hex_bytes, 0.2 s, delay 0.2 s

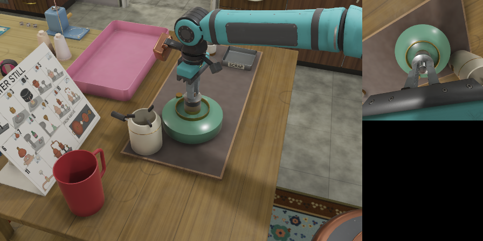R 30 709 870, 0 100 0, -52 0 -85, 20. Base. Camera 857, -1 69 72, 100 1 0

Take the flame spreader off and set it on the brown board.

8057FE7C3800800800E91800800800
